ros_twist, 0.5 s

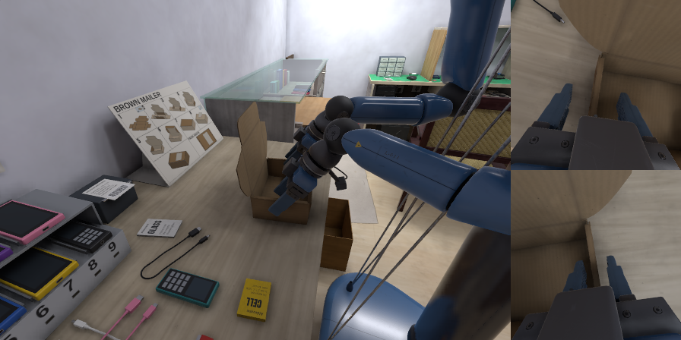R 433 -120 888, 60 1 -80, 15 -98 10, 34. L 405 100 890, 57 10 -81, 15 -99 -1, 70. Base. Camera 266 567 1266, 34 -79 -51, -93 -37 -3

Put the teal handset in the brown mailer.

right_twist: {linear: {x: -0.015, y: -0.146, z: 0.128}, angular: {x: 0.10, y: -0.06, z: -0.43}}
right_gripper: {position: 0.034}
left_twist: {linear: {x: -0.019, y: 0.121, z: 0.094}, angular: {x: -0.09, y: 0.33, z: 0.02}}
left_gripper: {position: 0.070}
cmd_vel: {linear: {x: 0.000, y: 0.000}, angular: {z: 0.000}}
